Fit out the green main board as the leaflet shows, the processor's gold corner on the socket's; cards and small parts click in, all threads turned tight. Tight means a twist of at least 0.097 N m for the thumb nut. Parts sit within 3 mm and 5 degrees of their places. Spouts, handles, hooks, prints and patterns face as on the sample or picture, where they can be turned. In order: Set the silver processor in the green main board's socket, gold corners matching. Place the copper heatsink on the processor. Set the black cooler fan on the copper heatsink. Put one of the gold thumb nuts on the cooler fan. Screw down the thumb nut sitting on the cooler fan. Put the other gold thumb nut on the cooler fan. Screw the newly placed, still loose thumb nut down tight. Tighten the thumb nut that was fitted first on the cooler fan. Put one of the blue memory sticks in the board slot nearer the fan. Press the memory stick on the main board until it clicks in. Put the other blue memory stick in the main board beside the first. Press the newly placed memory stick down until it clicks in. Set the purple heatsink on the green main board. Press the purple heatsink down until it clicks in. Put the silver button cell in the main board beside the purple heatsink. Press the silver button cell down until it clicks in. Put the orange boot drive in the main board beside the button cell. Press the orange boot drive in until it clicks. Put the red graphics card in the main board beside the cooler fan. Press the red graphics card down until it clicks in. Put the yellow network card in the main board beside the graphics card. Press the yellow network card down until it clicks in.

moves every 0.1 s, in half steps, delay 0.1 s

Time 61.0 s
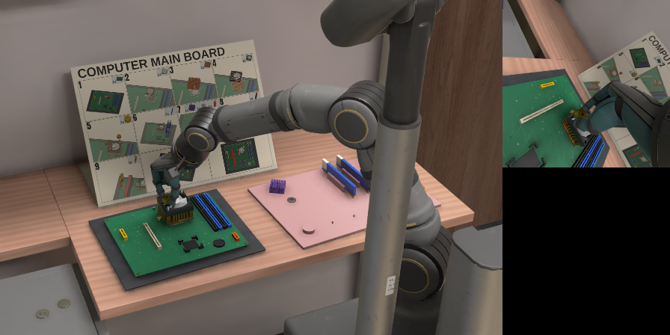C532 R460725576500600500428500569007t513525605i513551605m505538553e543650522

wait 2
R502502501
R502504501
R503506502
R503506502
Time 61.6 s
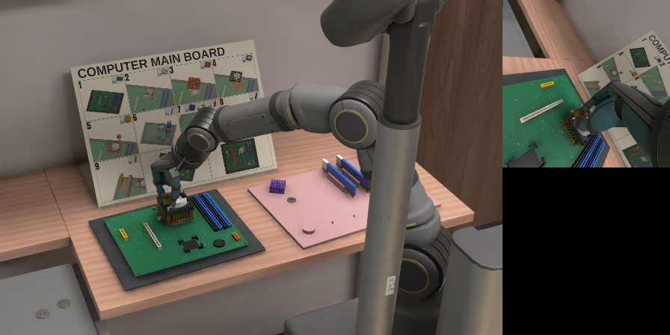C532 R460725576500600500428500570007t513525605i513551605m505538553e543650522

R503508502
R502510501
R502510501t501512496i502489497
R502510501
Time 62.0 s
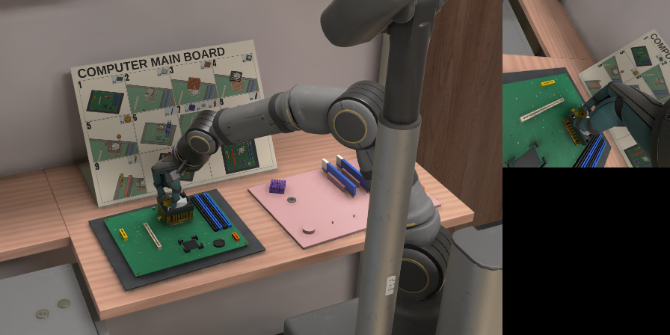C532 R460727576500600500428500569007t513525605i513551606m505538553e543650523

R502510501
R502510501
hold
hold
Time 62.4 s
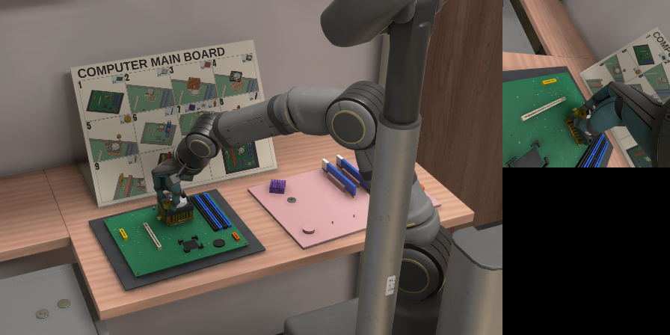C532 R460728576500600500428500569007t513525604i513551606m505538553e542650523

R502502501
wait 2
Rt500506498i500494498
Rt500499500i500499500
Ri500501500
Rt500499500i500502500
Rt500498500i500502500
Rt500497500i500503500
Rt500492500i500510499m500499503
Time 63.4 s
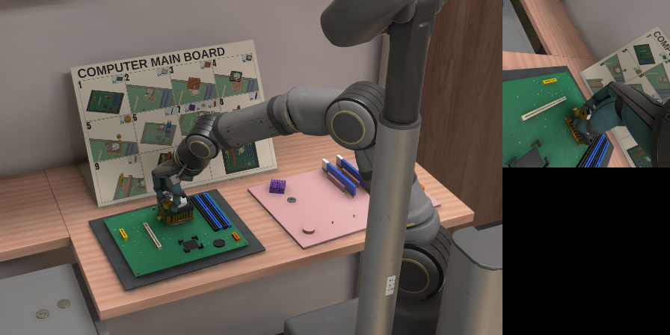C532 R460729576500600500428500569010t513522604i513554606m505538553e542650523

Rm500498504
Rt500496500m500498506
Ri500502500m500500505
Rm500501505
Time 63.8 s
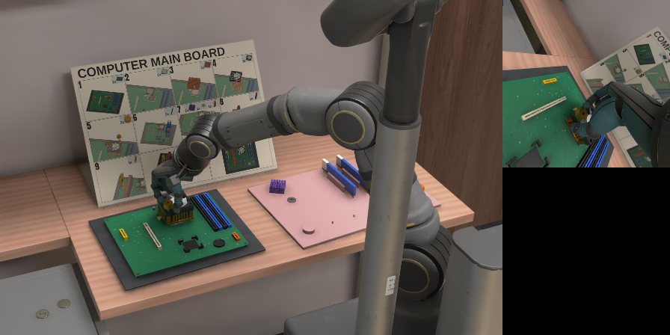C532 R460729576500600500428500569020t512516604i513563605m505536558e542650523

hold
R496498505
R489496512m500500501
R481494513
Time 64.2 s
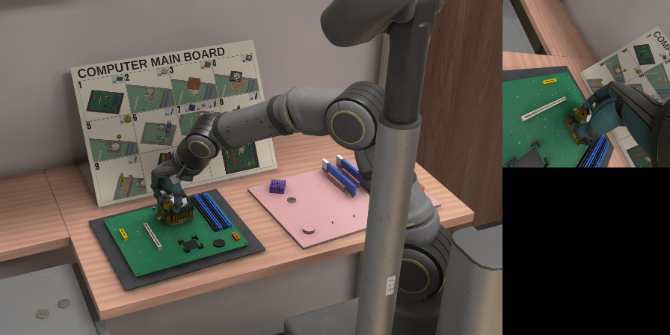C532 R460729576500600500428500569021t512516604i513563605m505537562e542650523

R475494507
R474496501
R473498503
R476498512t501505500
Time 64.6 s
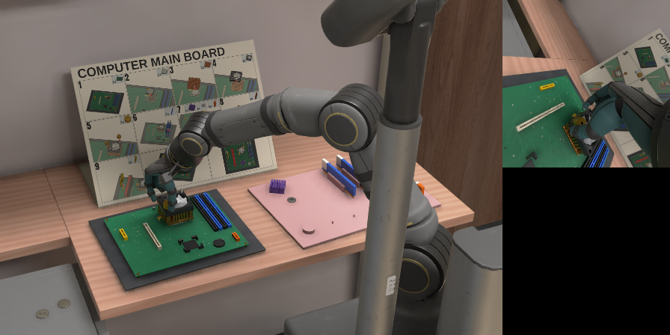C532 R456728577501600500428500570025t512512605i513563605m505537562e540652524

R482500521t501507500
R492498528
R502500531t498507500
R514498528t496505499
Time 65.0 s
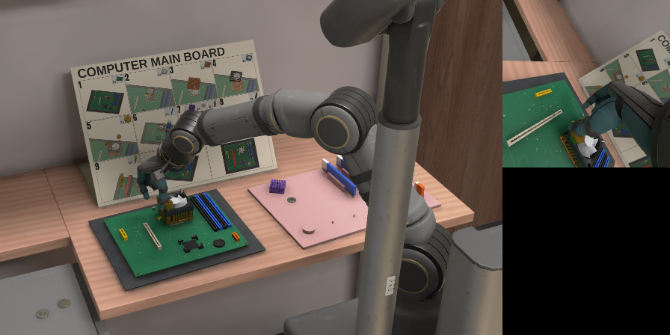C532 R453728579500600500428500570021t517516605i513563605m505537562e537654526

R525500523t494503499
R530500510t494500500
R530500500t495496500
R524500488t497494501
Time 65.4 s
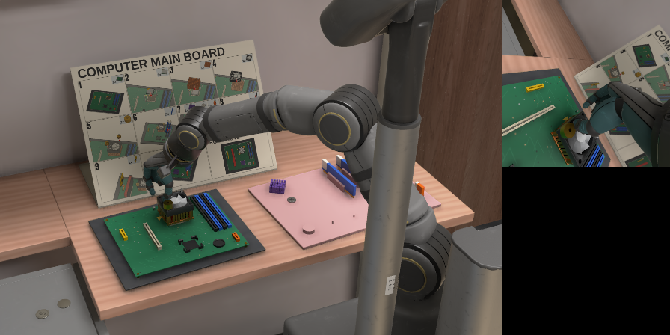C532 R456728583500600500428500570014t512523604i513563605m505537562e538654527

R517500480t499493501
R508498476t501494501
R497498473t502495500
R487498478
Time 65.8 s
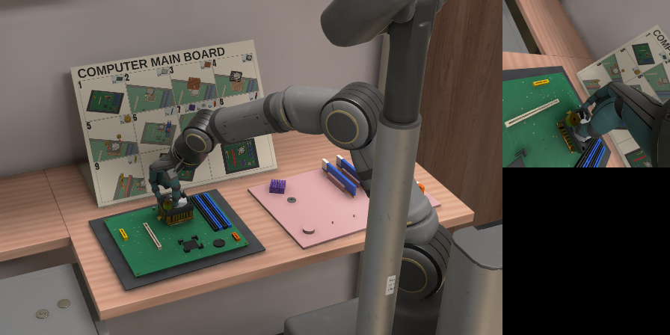C532 R458728580500600500428500569020t508517604i513563605m505537562e541652525

R477498483t505498500
R474498496
R474498508t506503500
R480500517t504505500
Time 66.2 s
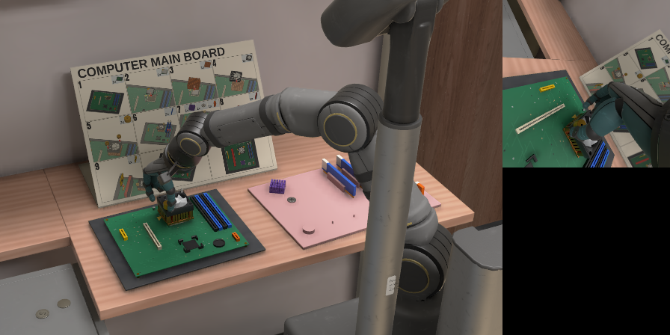C532 R455728577501600500428500569027t512510605i513563605m505537562e539652524

R488498526t502507500
R499500529t500508500
R510498530t498507499
R519500524t495505499
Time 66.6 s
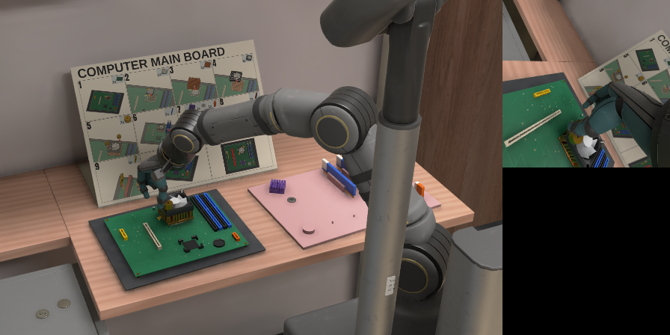C532 R453728580500600500428500569021t518516605i513563605m505537562e537654526

R528500516t494502500
R532502504t493498500
R530500492t494495501
R521500481t496493501
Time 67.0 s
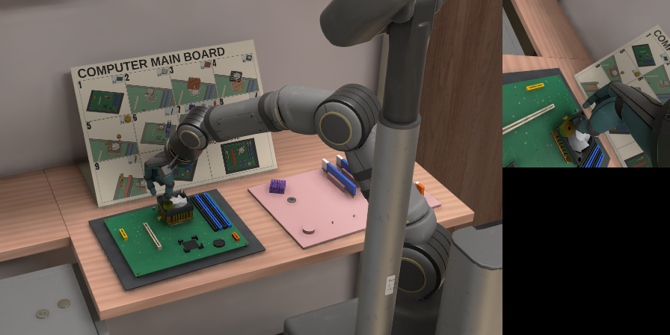C532 R456728583500600500428500570013t513524603i513563605m505537562e539654527

R511500475t498492501
R501500476t500492501
R491500476t503493501
R480498483t505496501
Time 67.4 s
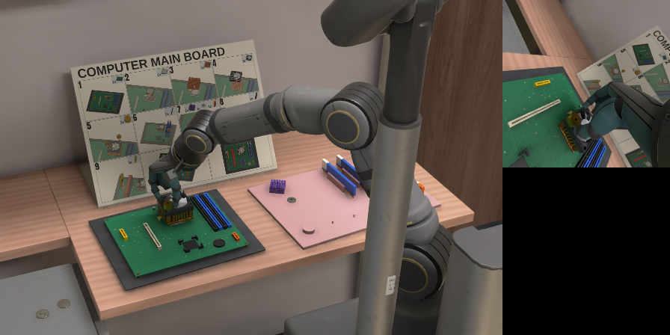C532 R458728579500600500428500569022t507515604i513563605m505537562e541652525

R474498491t506499500
R475498504
R478500513t504504500
R486500522t503506500
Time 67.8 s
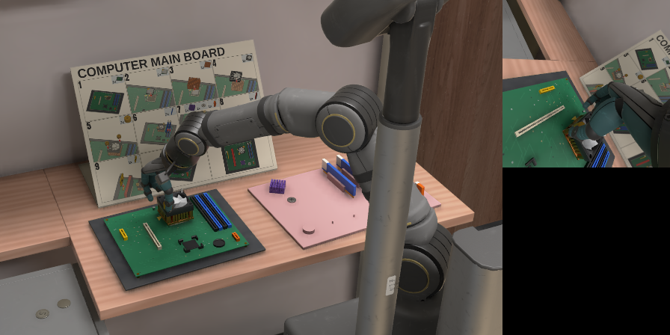C532 R455728577501600500428500569028t512509605i513563605m505537562e539653524

R496500529t501508500
R508500530t499508499
R517498527t497506499
R526500519t494504499
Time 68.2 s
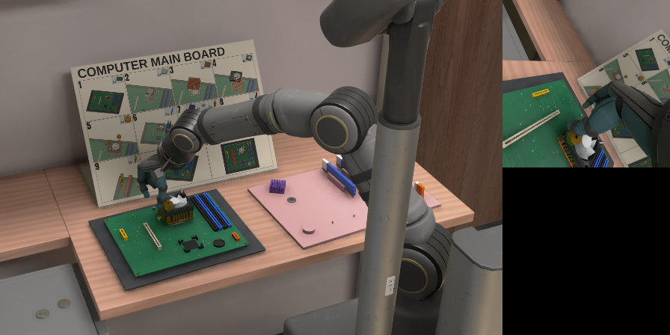C532 R453728581500600500428500570020t519517604i513563605m505537562e537654527

R531500508t493500500
R531500495t494497500
R526500484t495495501
R515500476t498493501
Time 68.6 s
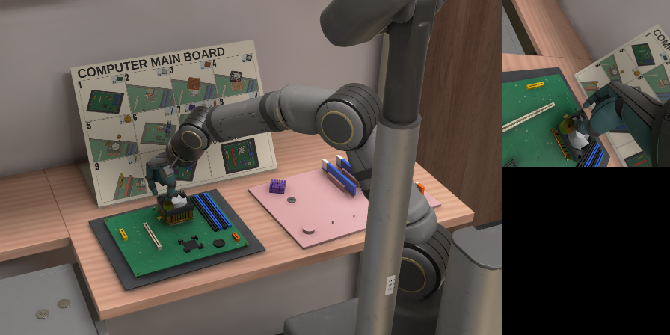C532 R457728582500600500428500570015t511522603i513563605m505537562e539653527

R504500474t500493501
R498500476t501494501
Rt504495501
Rt505498501
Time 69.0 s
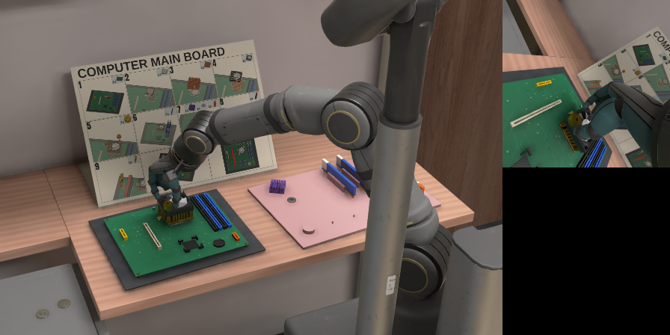C532 R458728578500600500428500569022t508514604i513563605m505537562e541652525

Rt506500500
hold
Rt504502500
R499498502t503503500
R494498498t502504500
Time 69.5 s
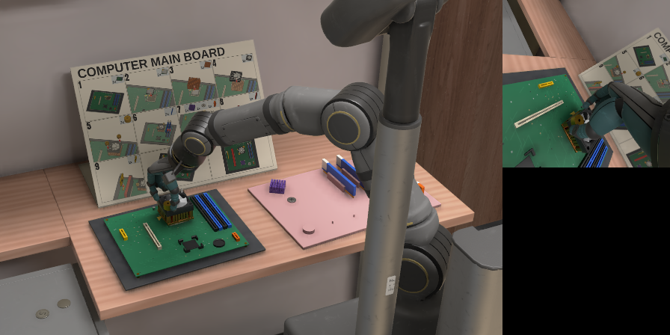C532 R458728578500600500428500569025t513512605i513563605m505537562e541652524

R485498497499500502500t501504500
R478500499t501505500
R475500504
R478500513t500507499
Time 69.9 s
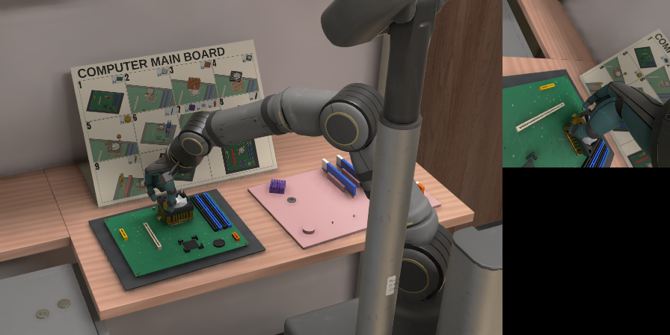C532 R456728577500600500428500569025t514512605i513563605m505537562e540652524

R485498521
R494498525t498506499
R503498527t497504500
R512500524t496502500
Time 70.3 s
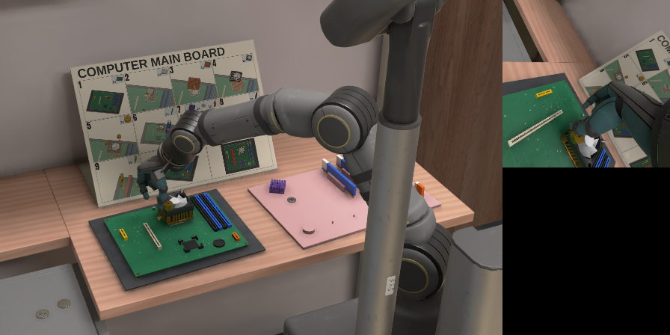C532 R453728579500600500428500570019t516518604i513563605m505537562e537654526

R517500520t496500500
R516500512t497498500
Rt498496500
Rt499496500
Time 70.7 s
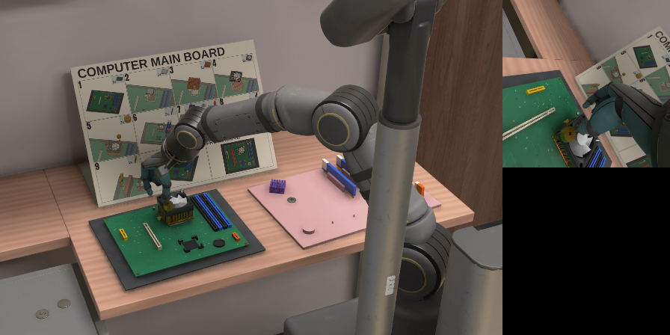C532 R454728583500600500428500570016t513521604i513563605m505537562e538654528

Rt500495500
Rt500495501
Rt500494501
R504500501t501494501
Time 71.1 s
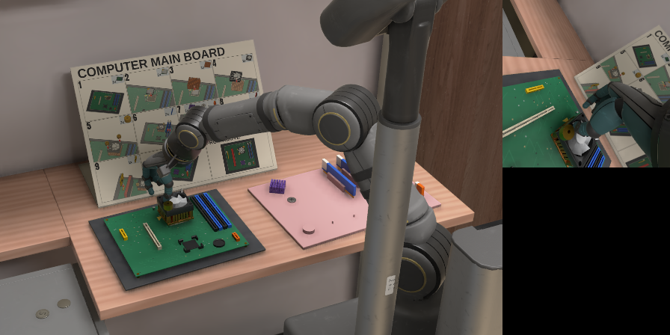C532 R455728583500600500428500569018t511519604i513563605m505537562e538654528

R510500500t501494501
R514500498t502493501
R518500496
R516500492t502493500
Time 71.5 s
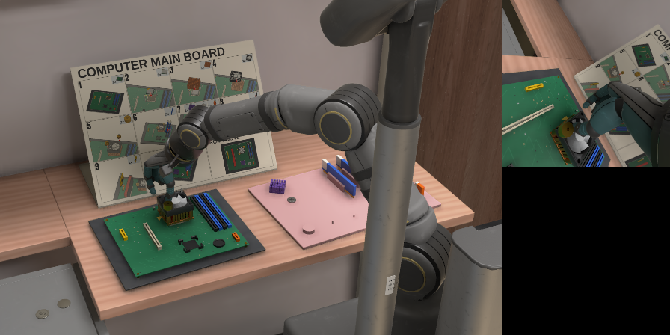C532 R456728583500600500428500569019t511518605i513563605m505537562e539654528

R513500489
R511498488t503494500
R508498486
R506498485t504498500
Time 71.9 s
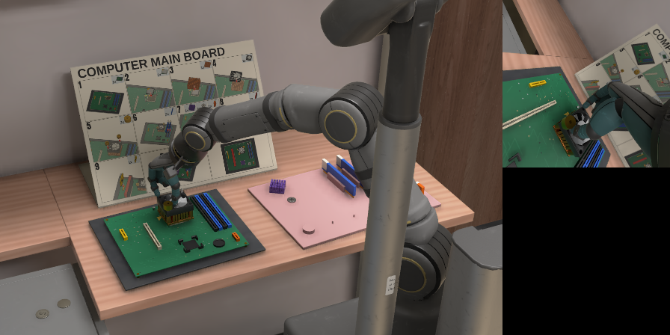C532 R458728582500600500428500569024t511512604i513563605m505537562e540653526

R502500484t504500500
R499498484t503502500
R495498486t503503500
R493498490t502504500
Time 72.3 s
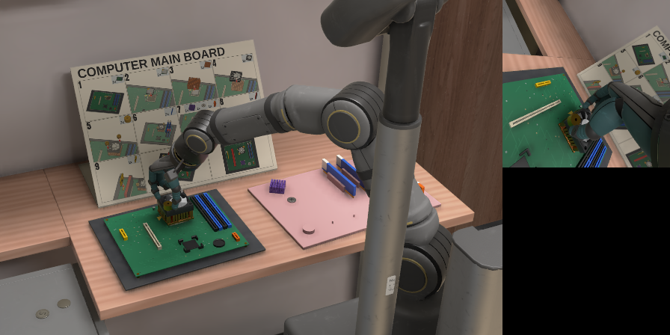C532 R458728579500600500428500569026t513511604i513563605m505537562e541652525

R491500491t502504500
R489500495t502505500
R488500496t501506500
R486498499
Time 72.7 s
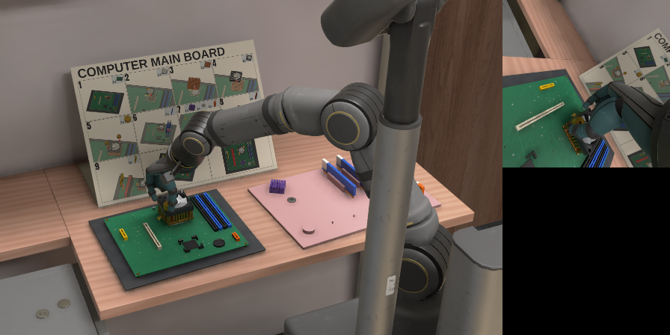C532 R457728577500600500428500569024t514513605i513563605m505537562e541652524

R486498502t500506500
R485500507t500506500
R487500511t500506499
R489500512t499506499
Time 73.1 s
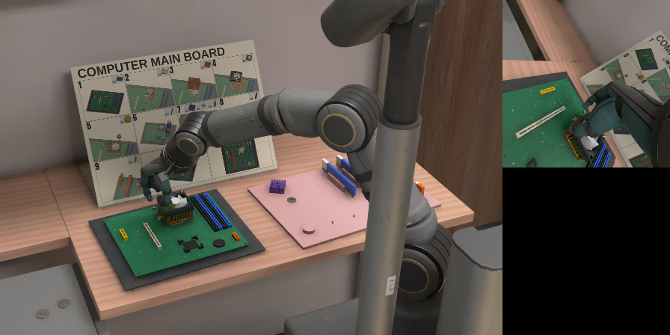C532 R454728577500600500428500569022t515515605i513563605m505537562e539653525

R493500512t498506499
hold
Rt497502500
Rt497500500
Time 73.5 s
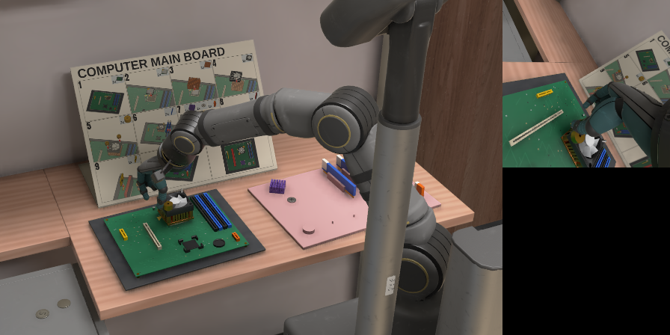C532 R453728578500600500428500570017t515520604i513563605m505537562e537654526

Rt497498500
Rt497497500
R502498501t497496500
R496498499t497495500
R491498496t496495500
Rt496494500
hold
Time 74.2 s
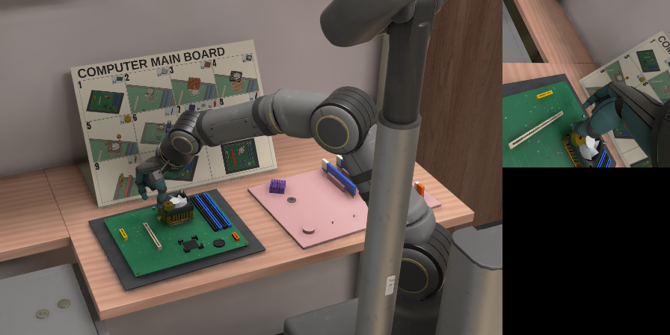C532 R452728578500600500428500570019t511517604i513563605m505537562e537654526

Rt501499501
hold
Rt502501500
hold
R502492501t501504500i500498500
R502480501t502512498i501489498m500500499
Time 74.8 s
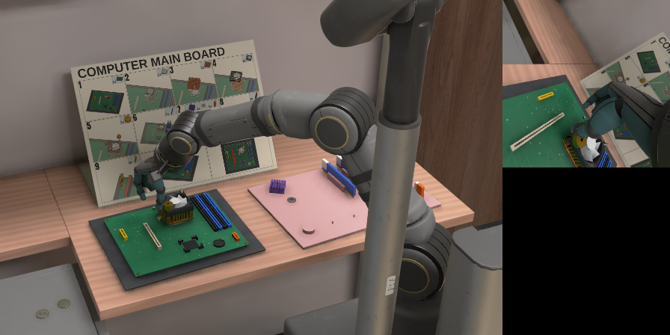C532 R451728578500600500428500569021t512516604i513563605m505537562e537654526

R513464502t501502500i500498500m500500501
R535450506t501510498i501489498m500500499
R569452511500502500500t499496501i499503501m500500501
R604466517
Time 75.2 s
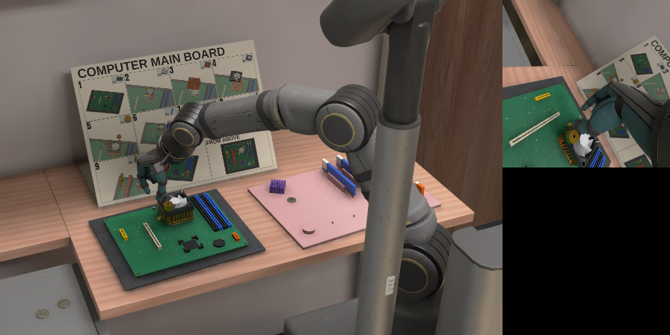C532 R454723578500600500428500569008t513524603i514554604m505537562e539653525

R626484521500504500500i499506501
R639496523500504500500
R642502522500506500500t500499500
R644504524498506499500
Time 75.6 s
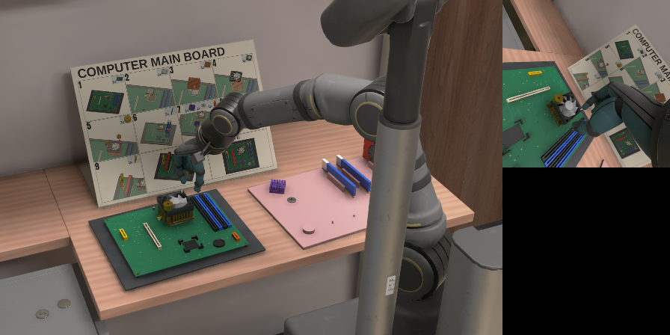C532 R474720582499600500430499571016t512519605i513559605m505537563e552647521

R642506522500506497500
R642504522500506497500
R642504522500506500500
R642504522500506500500
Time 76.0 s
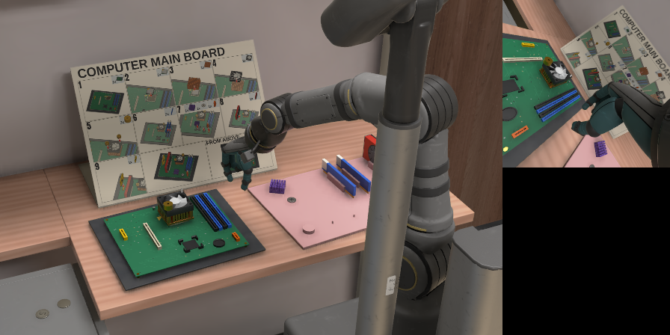C532 R497720585500600500432499573016t512519605i513560605m505537563e563643515

R642504522498506499500
R642504522498506499500
R642504522498506499500e546502474
R644506524
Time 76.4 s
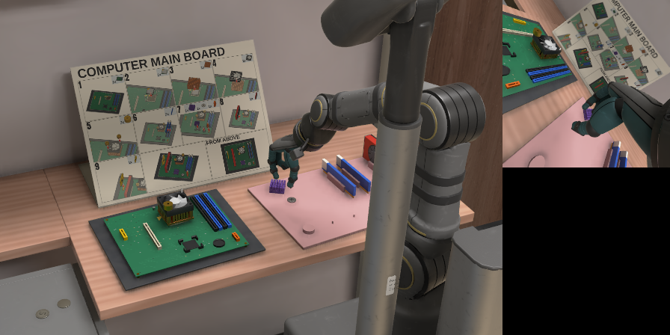C532 R520721589499600500435500576016t512519605i513560605m505537563e572643508

R641506524501504498500
R641506524501506498500
R641504524
R641504524498506499500
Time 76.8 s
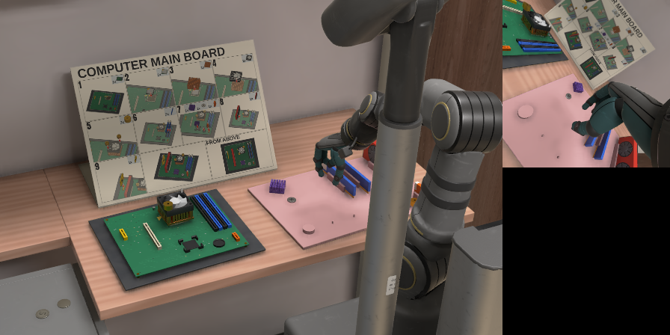C532 R543722593499600501437499578016t512519605i513560605m505537563e579643505

R641504524498506499500
R641506524498506499500
R641508524501506498500
R641512524500506500500
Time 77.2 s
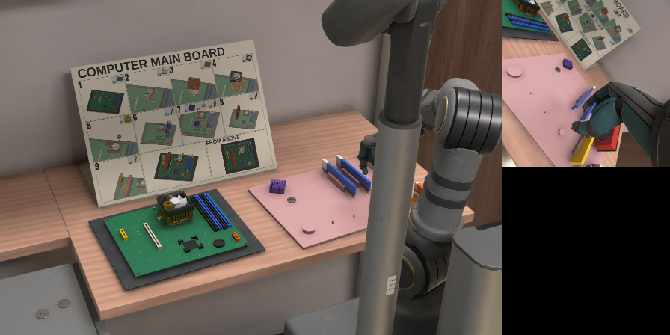C532 R566723596499600500439500580016t512519605i513560605m505537563e580643506

R625526519
R595550515
R561564512
R531562508
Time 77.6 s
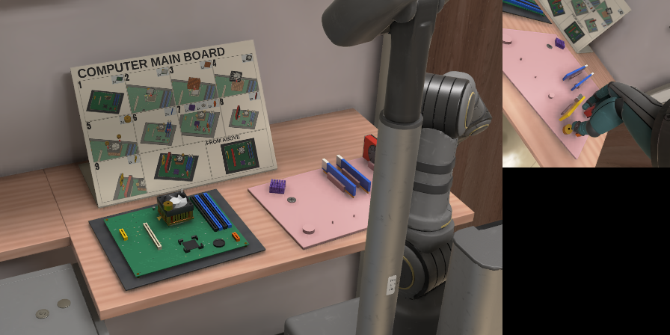C532 R585728599499600499441500581016t512519605i513560605m505537563e572643518

R512544504501500498500
R503524502
R500510500
hold
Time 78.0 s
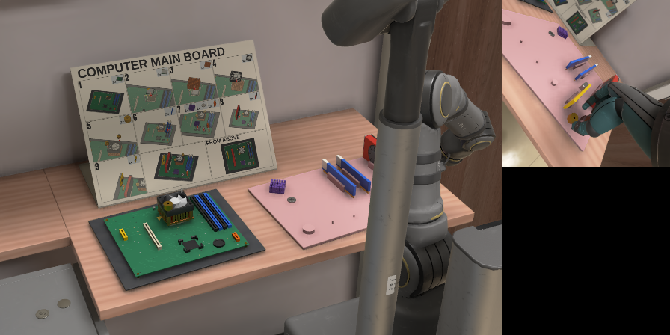C532 R588735600499600500441500581016t512519605i513560605m505537563e566646529

hold
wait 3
R497500500
hold
hold
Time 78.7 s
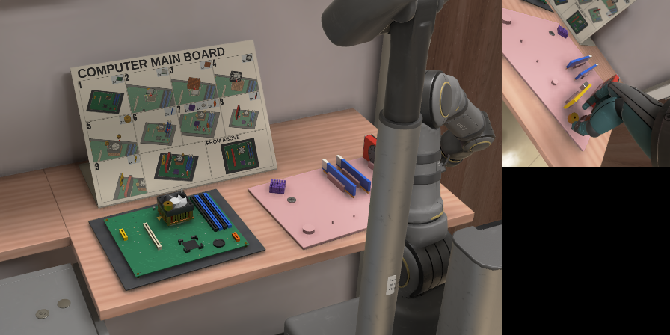C532 R588735600500600500441500581016t512519605i513560605m505537563e566646529

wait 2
R500504503
R500512503
R502524504
R500532503
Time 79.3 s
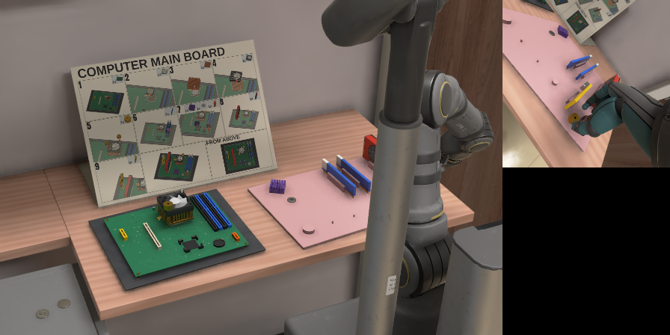C532 R588736600500600500441500581016t512519605i513560605m505537563e565646529

R500532503
R500524503
R500514500
R500506500
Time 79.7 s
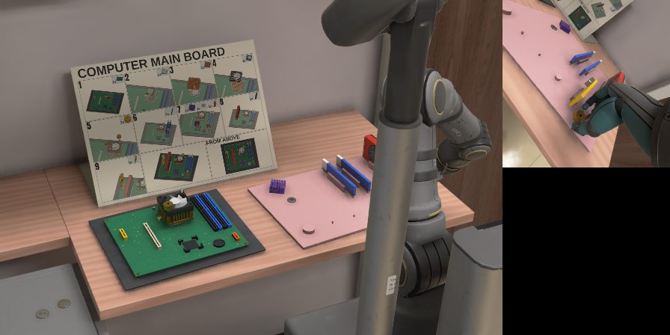C532 R588741600500600500441500581016t512519605i513560605m505537563e564648533

hold
hold
Rt500504500i500497500
Rt500506500i500494500
hold
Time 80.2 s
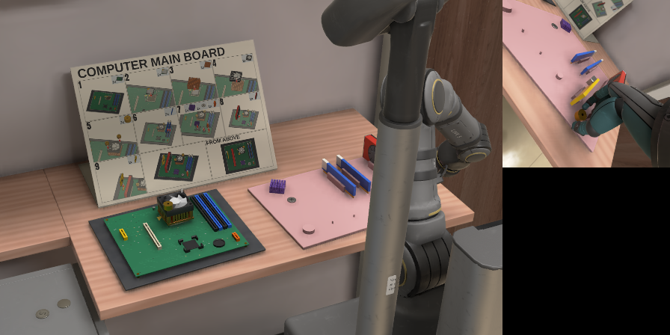C532 R588741600500600500441500581016t512519605i513559606m505537563e564648534

Rt500505500i500494500
Rt500505500i500494500
Rt500501500i500498500
Rt501505498i501495498m500500499
